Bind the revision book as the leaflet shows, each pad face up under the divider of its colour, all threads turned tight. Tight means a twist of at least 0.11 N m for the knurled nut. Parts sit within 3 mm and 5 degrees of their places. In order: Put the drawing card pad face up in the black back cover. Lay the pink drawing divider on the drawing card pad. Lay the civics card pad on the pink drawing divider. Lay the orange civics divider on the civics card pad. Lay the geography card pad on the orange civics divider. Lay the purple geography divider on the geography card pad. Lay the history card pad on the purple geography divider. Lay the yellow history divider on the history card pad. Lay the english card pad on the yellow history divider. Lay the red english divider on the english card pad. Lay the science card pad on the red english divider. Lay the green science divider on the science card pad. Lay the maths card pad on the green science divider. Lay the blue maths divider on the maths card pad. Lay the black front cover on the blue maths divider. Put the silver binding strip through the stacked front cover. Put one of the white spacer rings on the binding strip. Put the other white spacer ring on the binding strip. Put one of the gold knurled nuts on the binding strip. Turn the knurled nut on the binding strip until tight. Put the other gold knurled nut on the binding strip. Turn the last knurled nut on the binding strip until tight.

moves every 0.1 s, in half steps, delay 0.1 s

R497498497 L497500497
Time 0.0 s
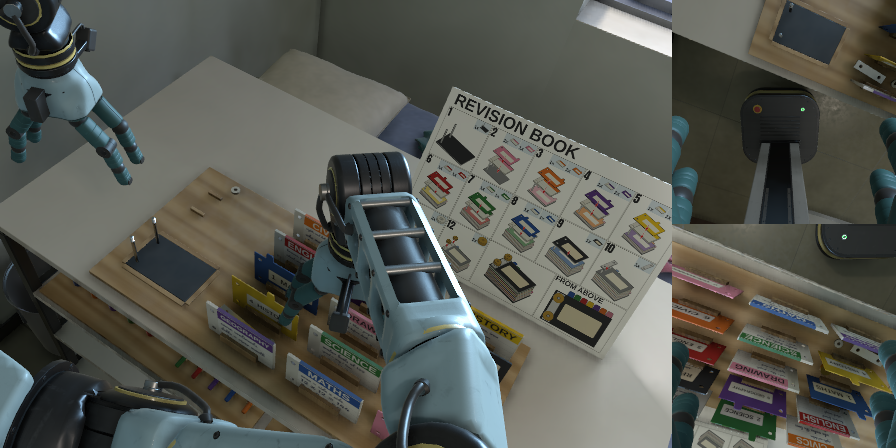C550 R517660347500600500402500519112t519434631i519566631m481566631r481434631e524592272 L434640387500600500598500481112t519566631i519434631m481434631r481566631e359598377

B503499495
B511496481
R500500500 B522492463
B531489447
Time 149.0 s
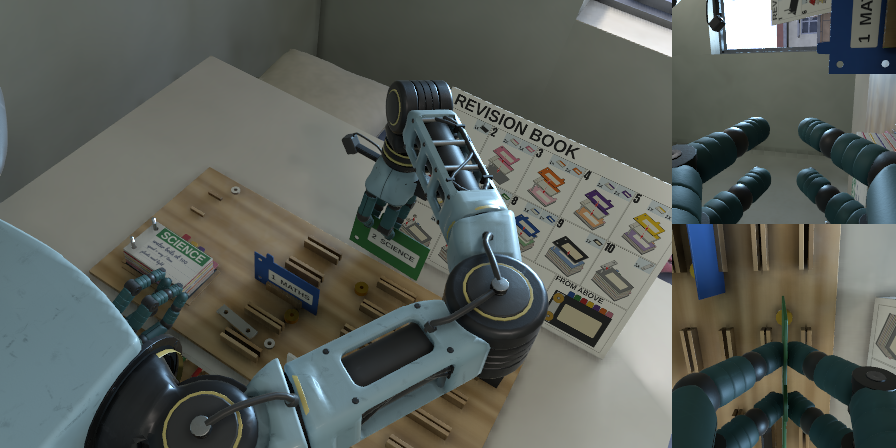C550 R531678401492599494555509583000t519495630i519506631m481506631r481494630e547623328 L456698379564474573512596523017t518516631i519484631m481484631r481516631e369687388

R374490493477506533500e474510542 L477484498538518486500
R372494492477506533500e473510543 L477484498538516486500e481484515
R371494493477506533500 L480482498538516486500
R371494493477506533500 L480484498538514486500
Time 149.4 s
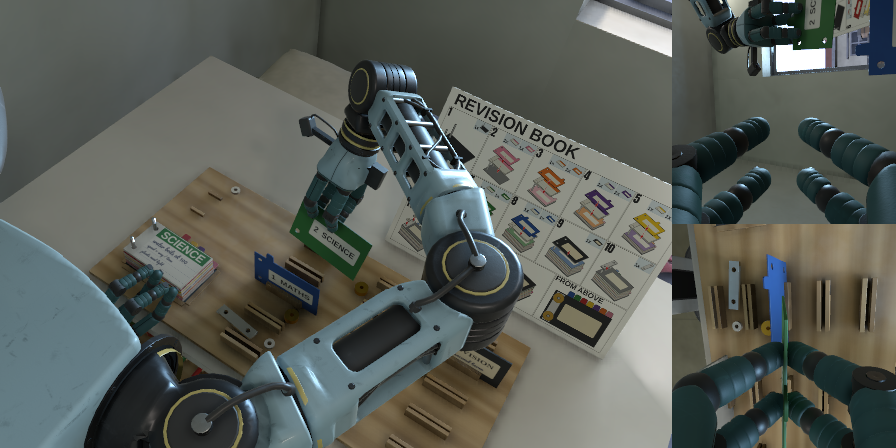C550 R510676400473595482554530579000t519495630i519506631m481506631r481494630e543624335 L452694378567454557523587543017t518516631i519484631m481484631r481516631e366683392

R371494493478506535500 L483486498531512488500
R372494492478506535500 L487490499522510491500
R372494492480506533500 L493494499514506494500
R372496492478506532500e463530536
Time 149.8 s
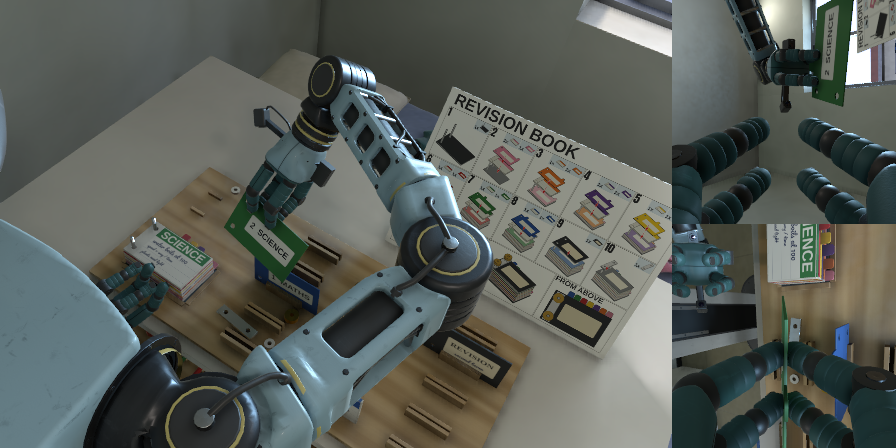C550 R487675399455585471549550572000t519495630i519506631m481506631r481494630e538629342 L449692378568439542533576556017t518516631i519484631m481484631r481516631e364681394

R372496492478506532500e460530536
R380496493478506532500e458532535
R401496494482506527500e465528528
R426496493486506520500e475526518
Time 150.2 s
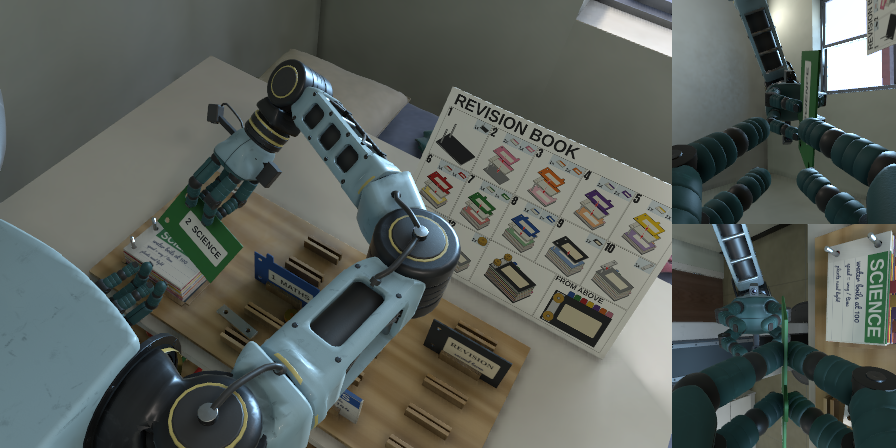C550 R466674398440571463540567563000t519495630i519506631m481506631r481494630e531633349 L449691378567437539535573558017t518516631i519484631m481484631r481516631e365681395

R457498495493504513500e486518509
Rt500522486i500468476m500466475
hold
hold
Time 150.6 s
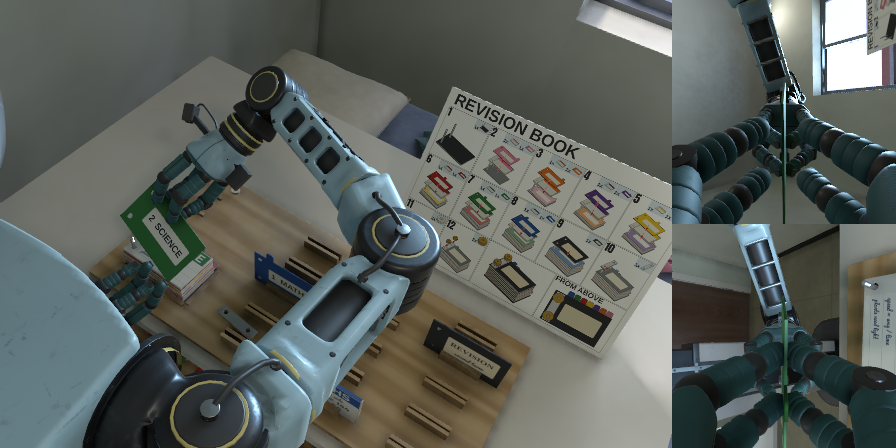C550 R456673397433563460535574558000t519495630i519506631m481506631r481494630e528637351 L449691378567437539535574558017t518516631i519484631m481484631r481516631e365681395

hold
hold
hold
R501500496
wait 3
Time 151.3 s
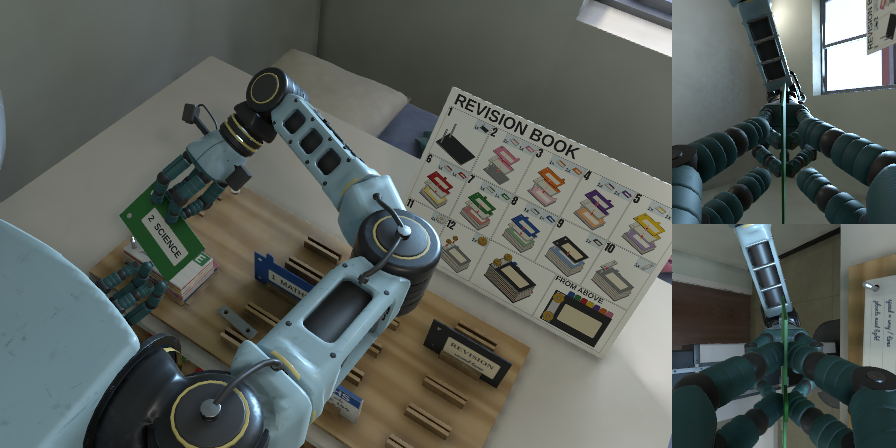C550 R456673397433563461535574558000t519495630i519506631m481506631r481494630e528637351 L449691378567437539535574558017t518516631i519484631m481484631r481516631e365681395

L510490504
L520482508
L526476513
L524478512
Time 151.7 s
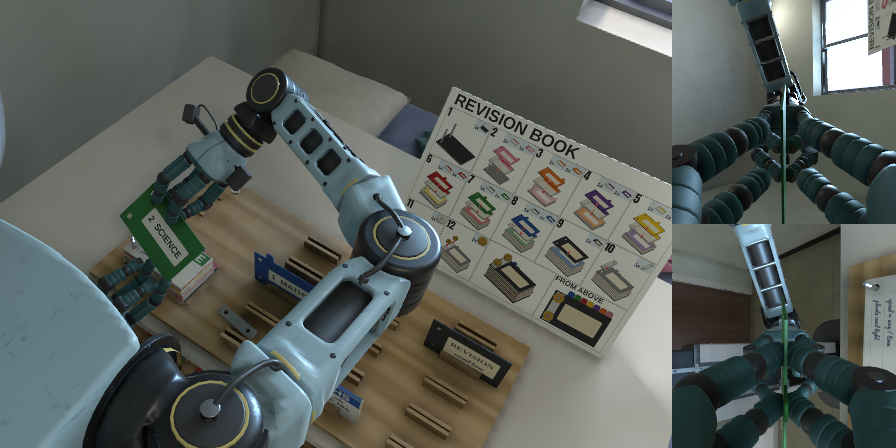C550 R456673397433563461535574558000t519495630i519506631m481506631r481494630e528637351 L451689379567437539535573558017t518516631i519484631m481484631r481516631e365680395

L516484507500502503500
hold
hold
L499498499500500500500
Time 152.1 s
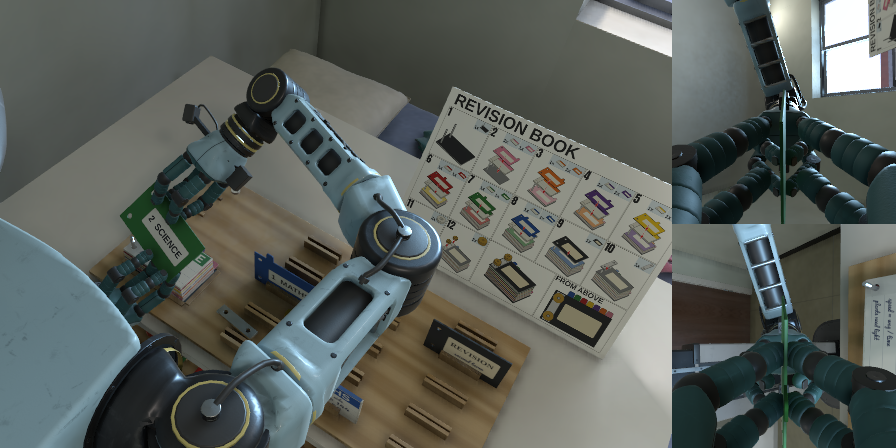C550 R456673397433563461535574558000t519495630i519506631m481506631r481494630e528637351 L454687380568438539535574558017t518516631i519484631m481484631r481516631e366679397

Ri500468475
Lt500496500i500504500m500505500r500496500
hold
Lt500496500m500505500
L500500497t500496500i500504500m500505500r500496500
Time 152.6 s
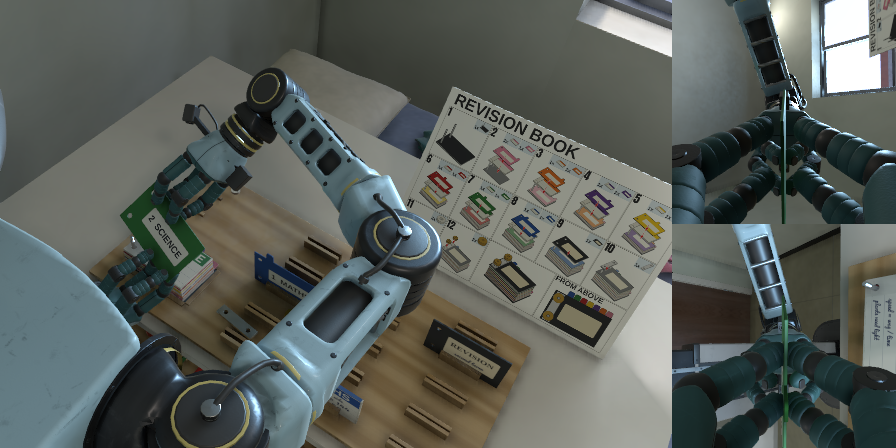C550 R456673397433563461535574558000t519495630i519506630m481506631r481494630e528637351 L454687380568438539535574558010t518513631i519486631m481487631r481513631e365679397

Lt500496500i500504500m500505500r500496500
Lt500496500i500504500m500505500r500496500
Lt500496500i500504500m500505500r500496500
Lt500496500i500504500m500501499r500496500
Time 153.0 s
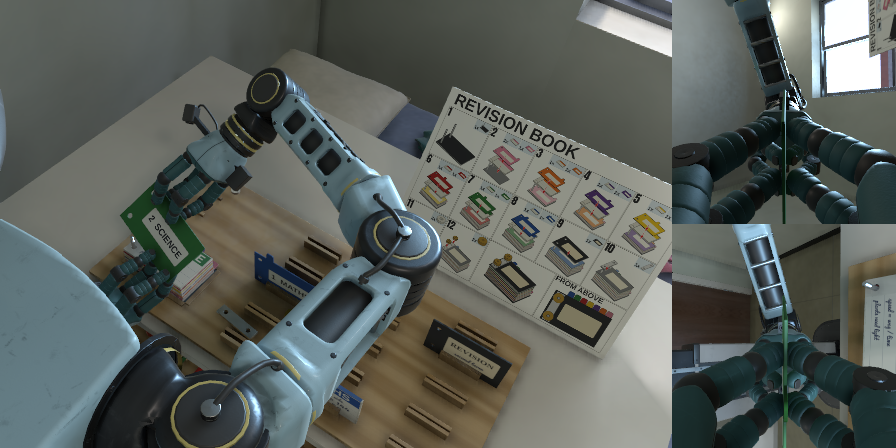C550 R456673397433563461535574558000t519495630i519506630m481506631r481494630e528637351 L454687380568438539535574558002t518508631i519490631m481492631r481509631e365679397

Lt500500501i500504500m500500499r500496500
Lt500496498i500506497m500508496r500494497
Lt500487493i500519489m500523488r500482490
Lt500479487i500530479m500533478r500470480
Lt500478485i500533476m500535475r500468476
Lt500478486i500532477
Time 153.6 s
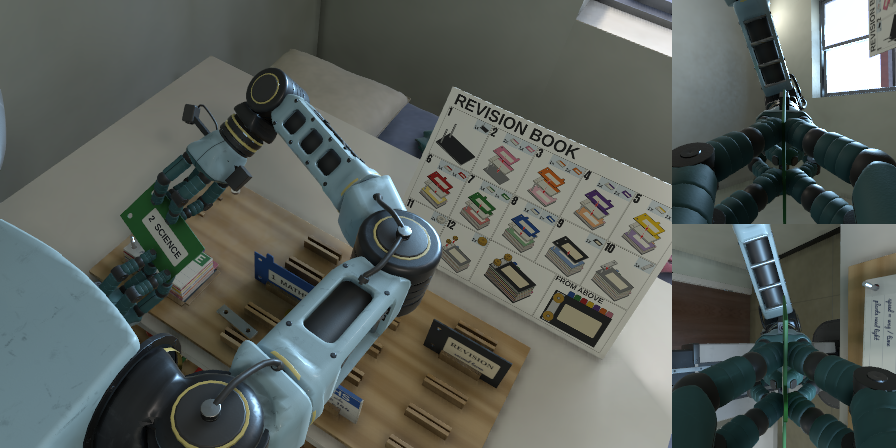C550 R456673397433563461535574558000t519495630i519507630m481506631r481494630e528637351 L454687380568438539535574558000t518505630i519494630m481495630r481506630e365679397

Rt500517491i500474482m500473482r500526483 Lt500479487
Rt500506497i500490495m500490495r500510495
Rt500499500i500501500m500501500r500499500
Rt500497500i500503500m500503500r500497500
Rt500495500i500504500m500505500r500495500
Rt500490500i500509500m500510499r500491500
Rm500508499
Ri500505500
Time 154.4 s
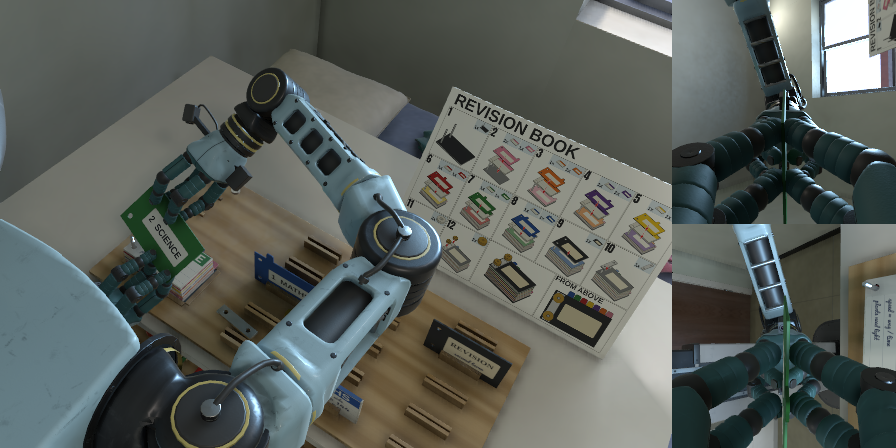C550 R456673397433563461535574558007t519489630i519512631m481512631r481489631e528637351 L454687380568438539535574558000t518505630i519494630m481495630r481506630e365679397

R501496499i500501500m500501500
R514486505
R533476506503500497500 L500500500
R558480491508498488500 L500504503493496502500
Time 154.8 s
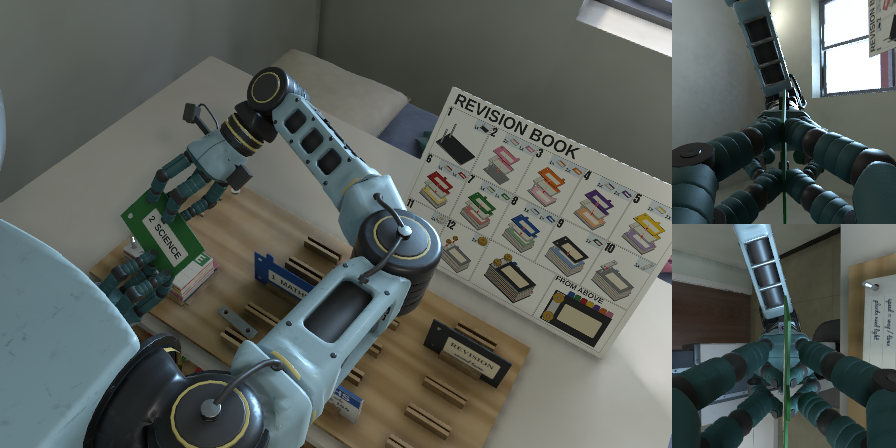C550 R457672397433563461535574558017t519483631i519517631m481517631r481483631e528637351 L454687380568438539535574558000t518505630i519494630m481495630r481506630e365679397

R577492466515496478500 L500506506485492505500
R585508440519494471500e566468439 L500510511475486509500
R584520423522494465500 L500514514468482514500
R581528417523492464500 L499518518462480514500
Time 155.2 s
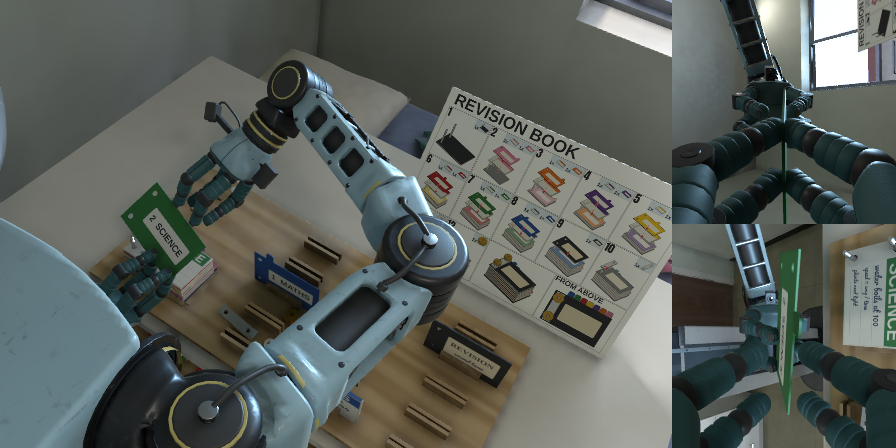C550 R468671394440572465541565564017t519483631i519516631m481516631r481483631e535633344 L454688382568443546531579553000t518505630i519494630m481495630r481506630e365680396

R580532416523492464500 L498518520459480514500
R580532416523492464500 L496518521459480514500
R578534415523492464500 L498518520461480515500m500533476
R578534415523492464500e541484401 L498518520461480515500e498506490
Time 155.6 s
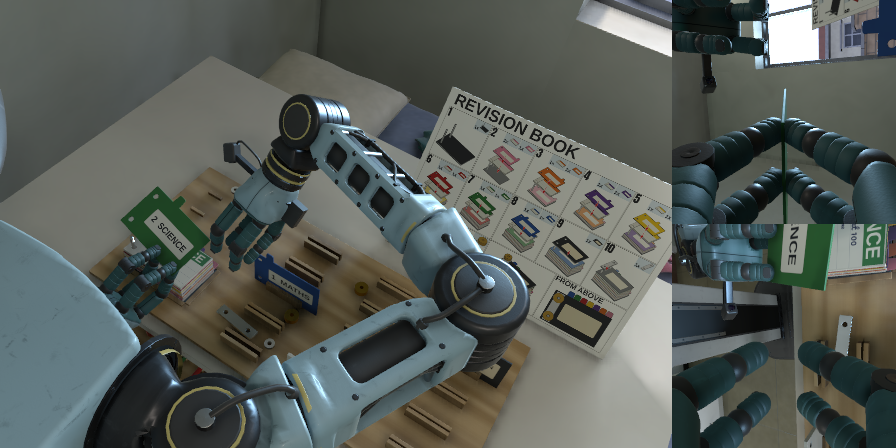C550 R483677380458587474550546573017t519483631i519516631m481516631r481483631e547629329 L454692386565461565518592536000t518505630i519494630m481495630r481506630e363682393

R578534415523492464500 L498516520461480515500
R578534415523492464500 L499518521459480514500
R577536416523494464500 L499522521462480514500
R573544420522494465500 L499532516471484511500
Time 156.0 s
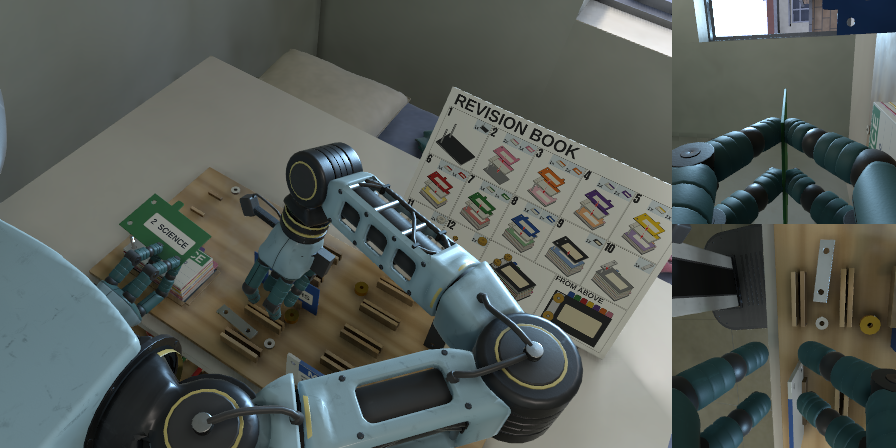C550 R497683366478597487554523581017t519483631i519516631m481516631r481483631e553627311 L453696390559485579506599515000t518505630i519494630m481495630r481506630e362683391

R567552426519494468500 L499536510479490508500
R548554446512496476500 L499530504
R526548467507496484500 L497516503496498502500
R510532487
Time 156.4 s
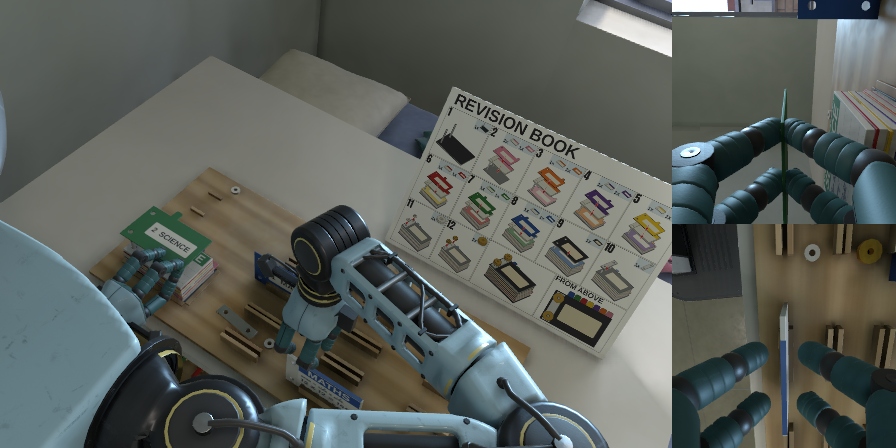C550 R509691353497600499554503584017t519483631i519516631m481516631r481483631e555630292 L453702393553500585500600500000t518505630i519494630m481495630r481506630e363685389

L497500500
R500504497501500499500
hold
hold
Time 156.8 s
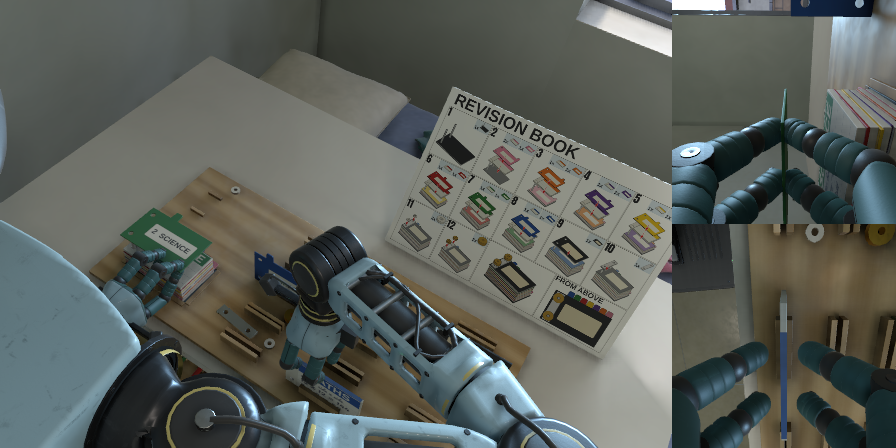C550 R511696352500600500553500585017t519483631i519516631m481516631r481483631e555631290 L453702393553500585500600500000t518505630i519494630m481495630r481506630e363685388

hold
hold
R497498500
R496498502 L497500500
hold
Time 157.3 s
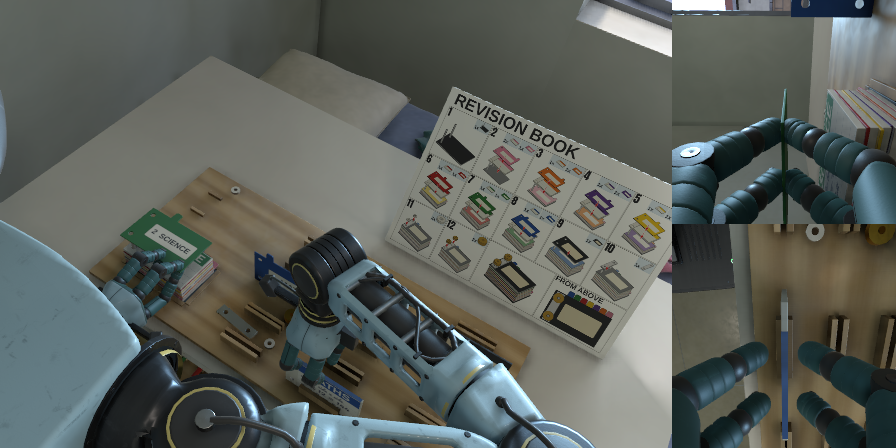C550 R511696352500600500553500584017t519483631i519516631m481516631r481483631e555631290 L453702393553500585500600500000t518505630i519494630m481495630r481506630e363685388

hold
hold
R499512499 L499502499496498499500
R499524499 L499506499492498500500
R500538500 L499508499487498499500
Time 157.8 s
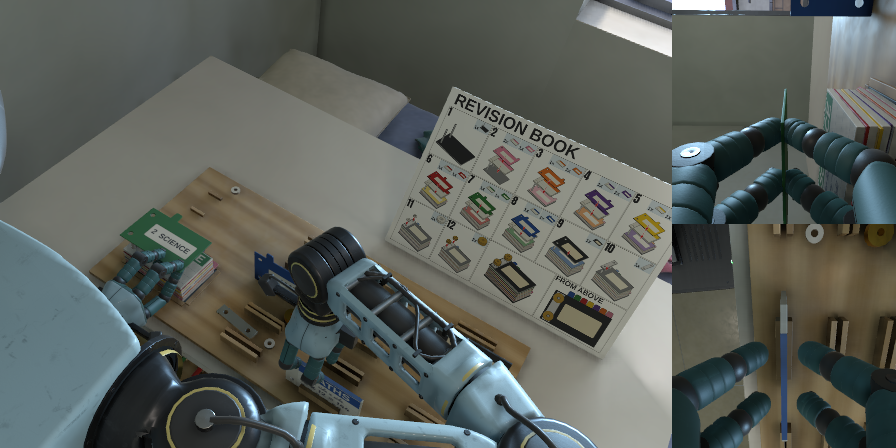C550 R511696352500600500553500585017t519483631i519516631m481516631r481483631e555631290 L453702393553500585500600500000t518505630i519494630m481495630r481506630e363685388

R499544499 L497508500486498500500
R499540499 L499506501486500500500
R499532499500500500500 L499504501487500499500
R499518499 Lt500480488i500532476m500533477r500468476
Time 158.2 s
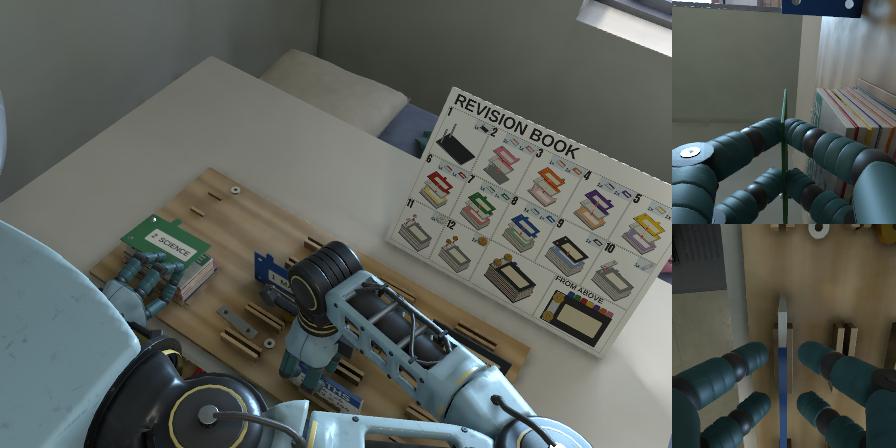C550 R511703352500600500554500584017t519483631i519516631m481516631r481483631e555633291 L453704393552507585500600492000t518505630i519494630m481495630r481506630e362685388

R499508499 L499500499496500499500
hold
hold
Rt500504500i500496500m500496500r500505500 L499496499t500485491i500526483m500526484r500474483
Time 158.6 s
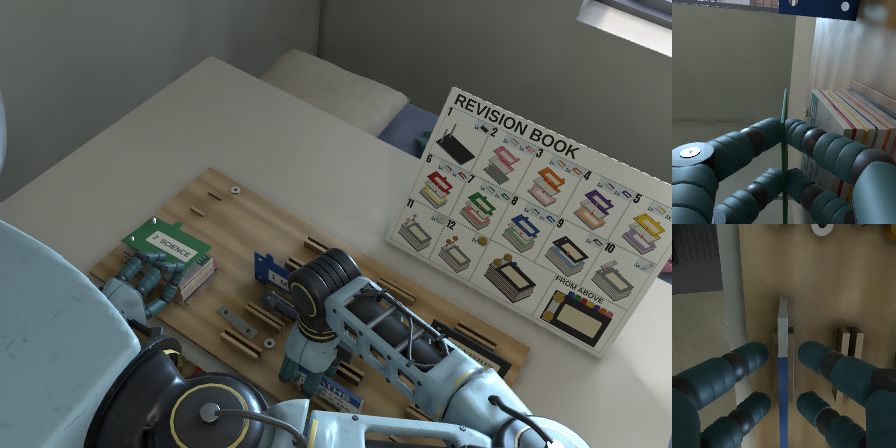C550 R511706352500600500554500584017t519483631i519516631m481516631r481483631e555634292 L453704393552510585500599488000t518505630i519494630m481495630r481506630e362685388

L499490499t500495498i500509496m500509496r500491496
Rm500496500r500505500 L501488496t500501500i500499500m500499500r500501500
Rt500504500i500496500m500496500r500505500 L507488493t500503500i500497500m500497500r500503500e514502502
Ri500496500m500496500r500505500 L524492481t500505500i500495500m500495500r500504500e532514495
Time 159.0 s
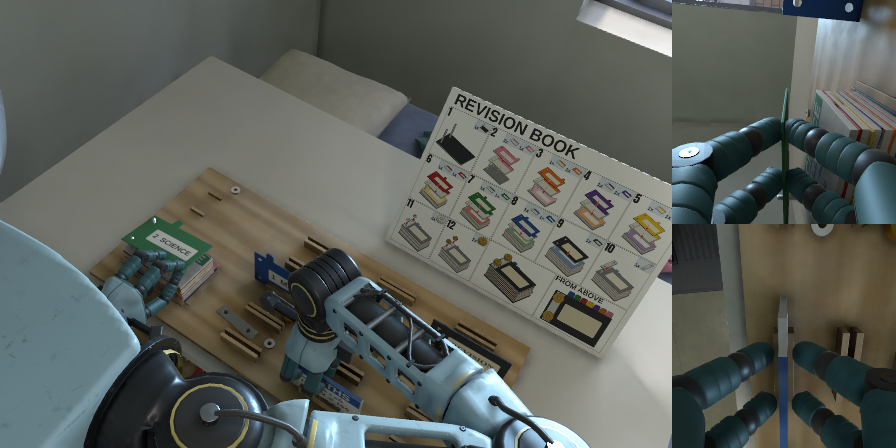C550 R511706352500600500554500584010t519487631i519513631m481512631r481488631e555634291 L453703393552510585500599488000t518507630i519492630m481493631r481508631e362685388

Rt500504500i500496500m500496500r500505500e500492503 L543494469t500509500i500492500m500490500r500508500e551524485
Rt500504500i500496500m500496500r500505500 L553496456m500492500e562530473
R499496499i500501500m500501500r500500499 L550496451t500505501e560528469
R499478499t500499500i500499499m500498499r500503499 L520492447507504498500e535520475
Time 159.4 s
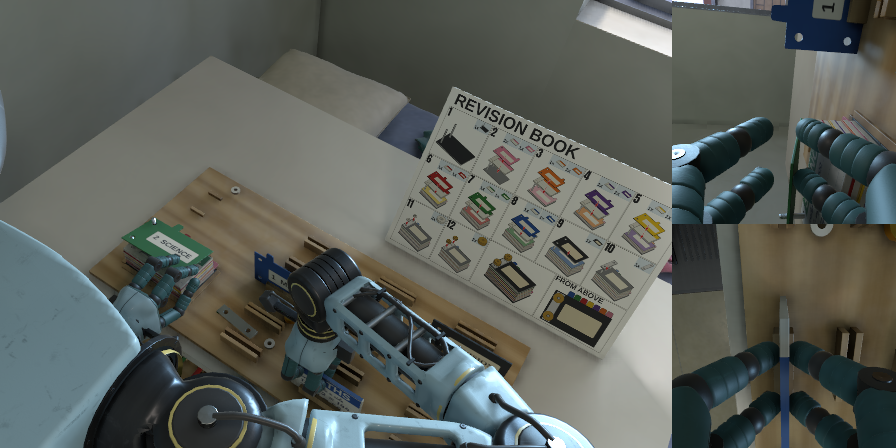C550 R511705352500600500554500584003t519491631i519510631m481510631r481491632e555633292 L461702388552510585500599488015t518516630i519485630m481485631r481515631e369688386

R499454499t500508496i500485493m500484492r500516492 L489488448513506495500e505508486
R497420500t500516491i500471483m500471483r500528483 L471486461524512492500e486496503
R493396502t500522486i500466476m500465475r500535475 L470486480532514489500
R482386513494502506500i500468477m500466476 L474486492538516486500
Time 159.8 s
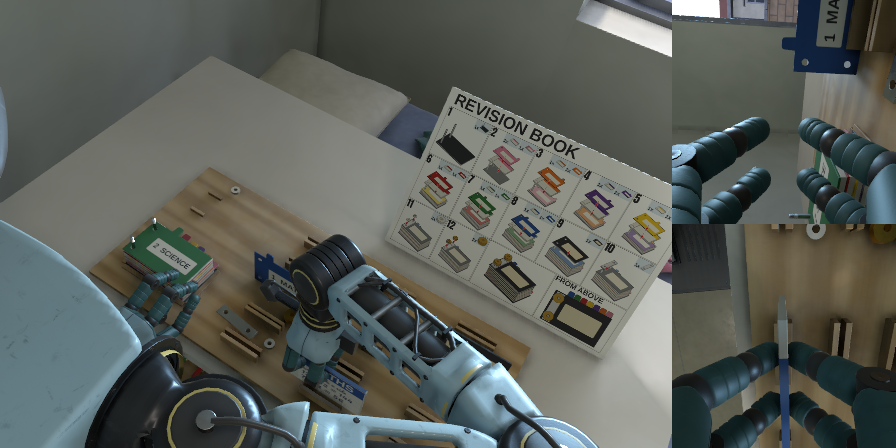C550 R511696352500600500554500584000t519492630i519507630m481508630r481493631e555631290 L460700380556501583503600497017t518516631i519483631m481483631r481516631e372691383

R467392526490502513500t500521488i500468478 L477486498541516486500
R445416547484504520500 L477486498541516486500
R424442563478506529500 L477488498539516488500
R411466573477506533500 L477486498539516488500
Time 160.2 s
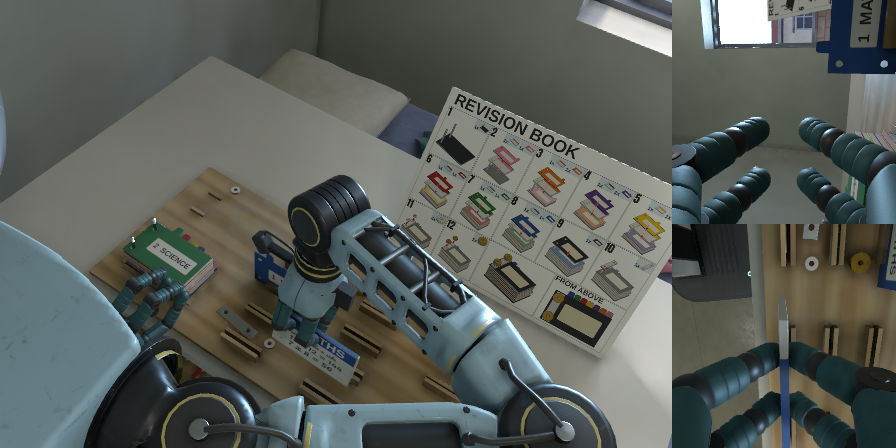C550 R505679357492600494555509583000t519493629i519507630m481508630r481493631e555626296 L456697379562477575512597520017t518516631i519483631m481483631r481516631e369688387

R406480576475506537500e476492618 L477486498541518486500
R406488576475506537500e468504615 L477486498541518486500
R406492576475508537500e463510606 L477486498539518485500
R407494577477508536500 L477486498538516486500
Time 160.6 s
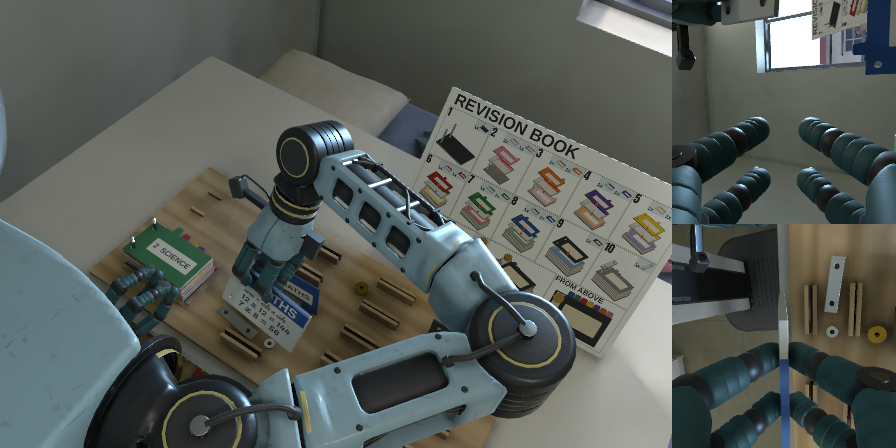C550 R489676370471594480553533578000t519493629i519507630m481508630r481493631e551624317 L453694378567456560522589540017t518516631i519483631m481483631r481516631e366684391

R407494577477508536500 L479486499538514486500e483484512
R407494577477508536500 L483486498532512489500
R406494576477508536500 L487490499524510492500
R407496575478508537500
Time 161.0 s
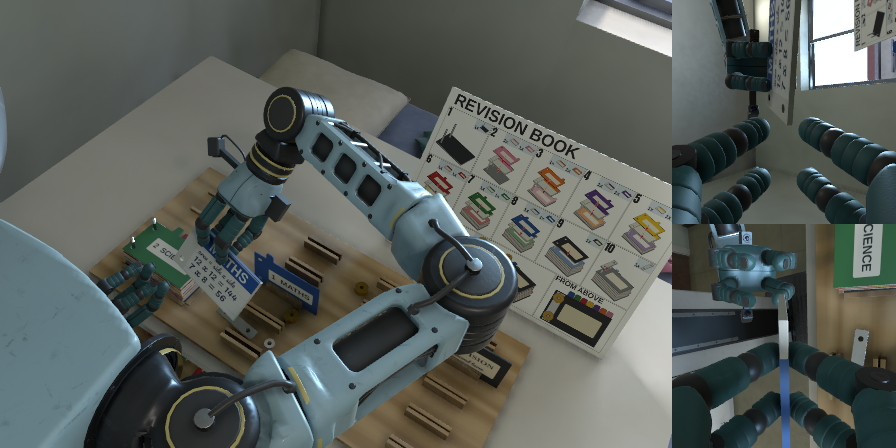C550 R473674384452581468547555569000t519493629i519507630m481508630r481493631e543628335 L449692378567440543533577556017t518516631i519483631m481483631r481516631e364682394

R411496570480508536500 L497498497
R426498557484508529500
R444498541488506522500
R468498522
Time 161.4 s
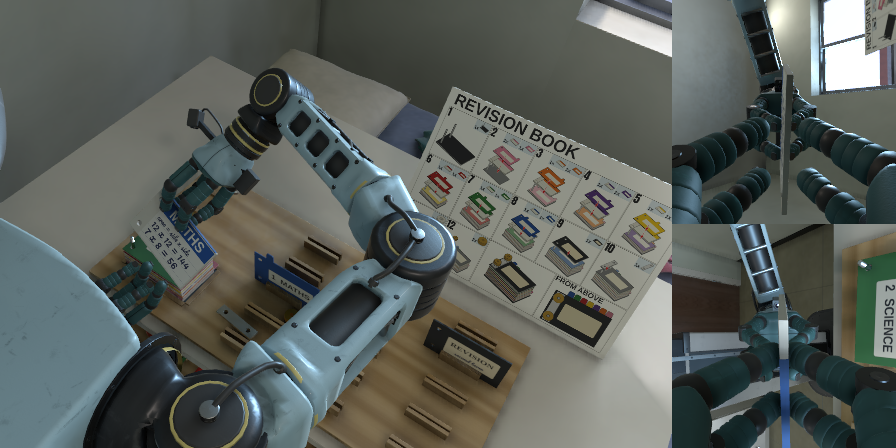C550 R458673395436566461537571560000t519493629i519507630m481508630r481493631e531635348 L449691378567438540535574558017t518516631i519483631m481483631r481516631e364681394

R486500509497502506500
hold
hold
hold
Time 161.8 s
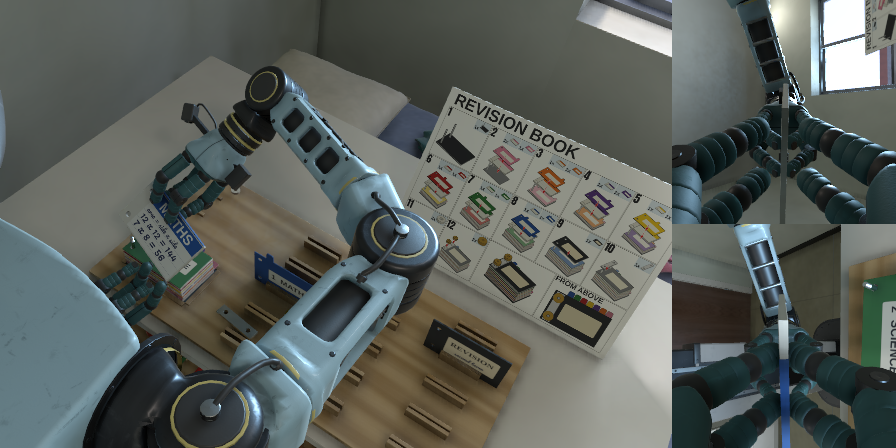C550 R456673397433563460535574558000t519493629i519507630m481508630r481493631e527637351 L449691378567438540535574558017t518516631i519483631m481483631r481516631e364681394

hold
R500498497
R501498496 L501498499
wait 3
L509490505503502500500
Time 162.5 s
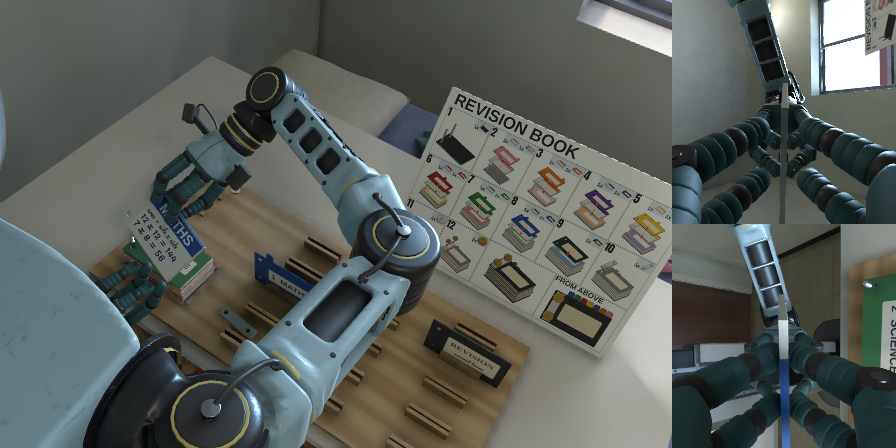C550 R456673397433563460535574558000t519493629i519507630m481508630r481493631e528637351 L449691378567438540535574558017t518516631i519483631m481483631r481516631e364681394

L517482511
L524476515
L523476514501502501500
L514484508
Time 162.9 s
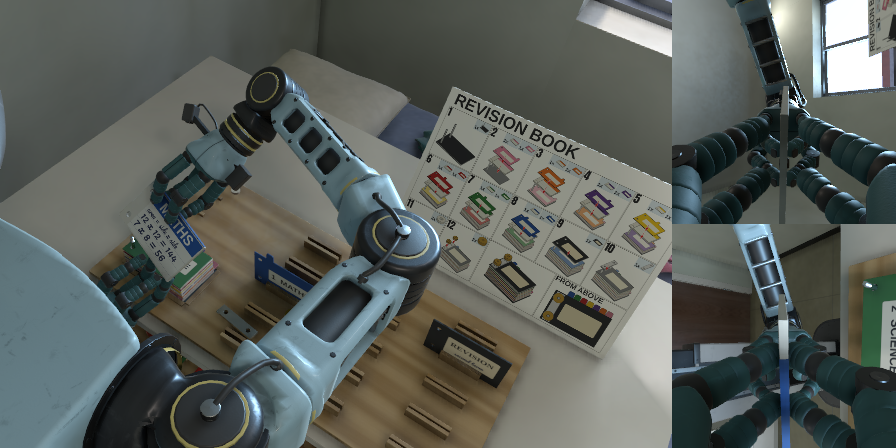C550 R456673397433563460535574558000t519493629i519507630m481508630r481493631e528637351 L452688380568437539535573558017t518516631i519483631m481483631r481516631e364680396

L506492503
L501496499
hold
hold
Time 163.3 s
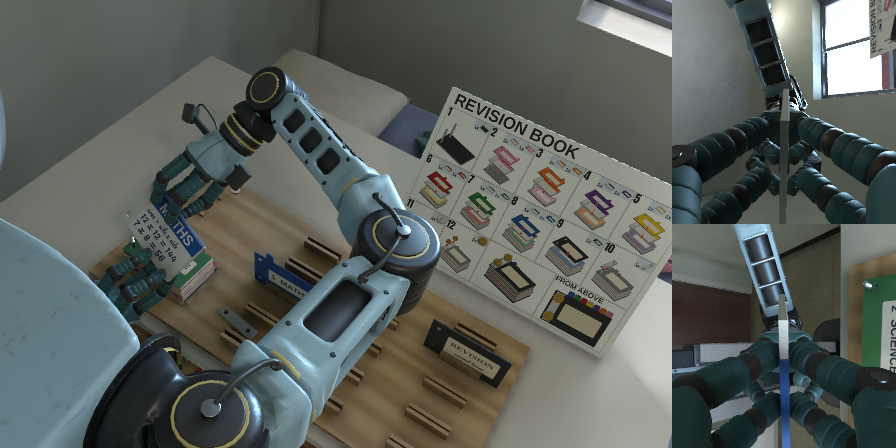C550 R456673397433563460535574558000t519493629i519507630m481508630r481493631e528637351 L453687381568438538535574558017t518516631i519483631m481483631r481516631e365679397

Lt500495500i500504500m500505500r500496500
hold
Lt500495500r500496500
Lt500495500i500504500m500505500r500496500
Lt500495500i500504500m500505500r500496500
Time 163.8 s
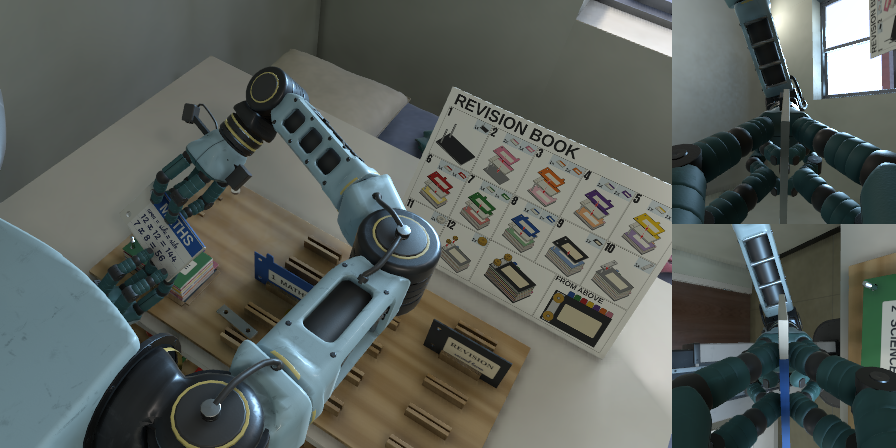C550 R456673397433563460535574558000t519493629i519507630m481508630r481493631e528637351 L453687381568438538535574558009t518512631i519487631m481488631r481513631e365679397

Lt500495500m500505500r500496500
Lt501500500i500504501m500501500r500496501
Lt500501499i500504500m500500499r500496500
Lt500497499i500501500m500503499r500499500
Lt500487495i500513494m500516493r500487493
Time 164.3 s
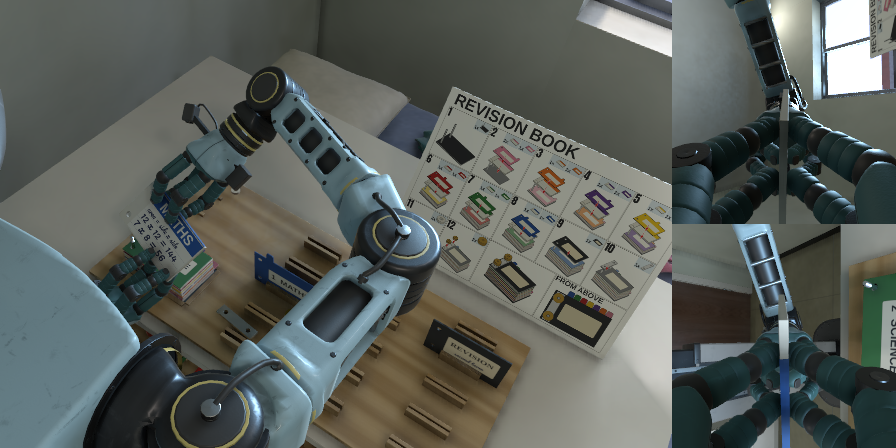C550 R456673397433563460535574558000t519493629i519507630m481508630r481493631e528637351 L453687381568438538535574558003t519510631i519491631m481490631r481509632e365679397

Lt500479490i500525485m500529484r500474484
Lt500475485i500534476m500536475r500466476
Rt500519489m500466475 Li500533476
Lr500468477
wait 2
Rt500510495i500483491m500481490r500519490
Rt500501500i500501500m500501500r500499500
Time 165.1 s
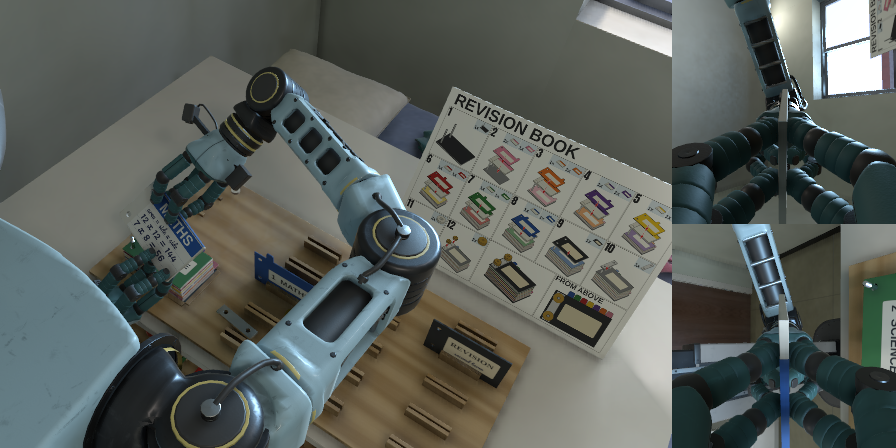C550 R456673397433563460535574557000t519493629i519507630m481508630r481493631e528637351 L453687381568438538535573558000t519506631i519492630m481492631r481507630e365679397

Rt500498500i500502500m500502500r500498500
Rt500496500i500504500m500504500r500496500
Rt500493500i500505500m500506500r500492500
Rt500493501i500506500m500506500r500492500
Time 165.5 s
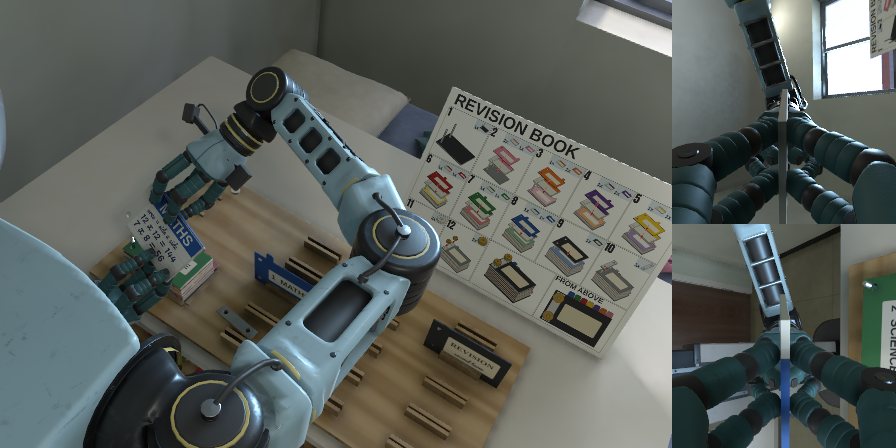C550 R456673397433563460535574558005t519490630i519511630m481511631r481490631e528637351 L453687381568438538535573558000t519506630i519492631m481492631r481507630e365679397

Rt500496501r500495500
Rt500498501
R507492501
R521480509
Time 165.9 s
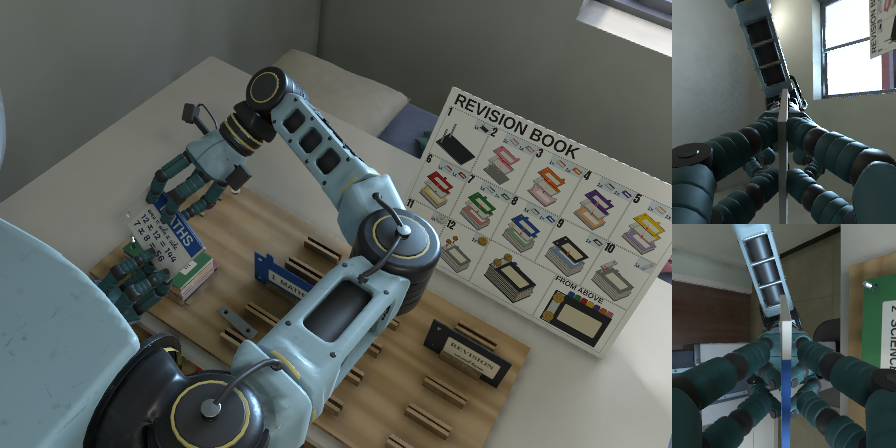C550 R456673397433563460535574558016t519484631i519516630m481516631r481484631e528637351 L453687381568438538535574558000t519506630i519492631m481492631r481507630e365679397

R541476515506498494500i500500501 L500502500496498502500
R557484513512496484500 L499506504489494503500
R562502507519496474500 L500510508480490506500
R559516498522494468500e522466485 L499512513471484511500
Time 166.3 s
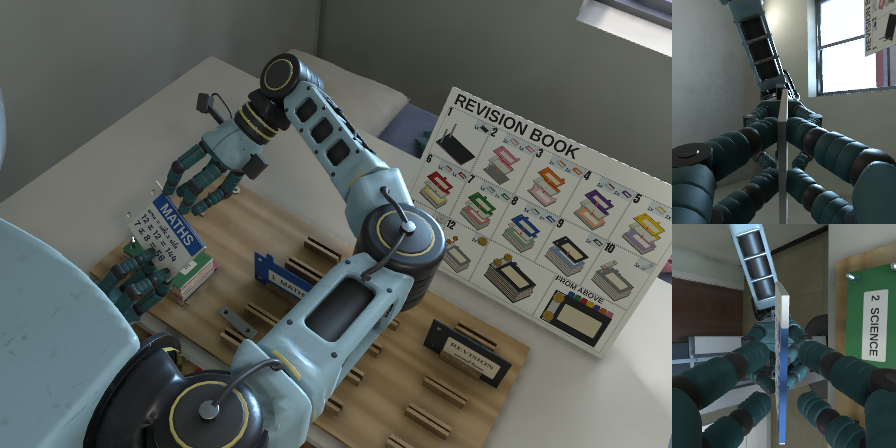C550 R463670400437568462538569561017t519484631i519516631m481516631r481484631e529634350 L453688382568440542533576556000t519506630i519492631m481492631r481507630e364679396

R556526493523494467500e524468481 L499516516465480514500
R554528490523494464500 L499516518461478515500
R552530492523494464500 L499518518459480514500
R551532490523494464500 L501518520459480514500
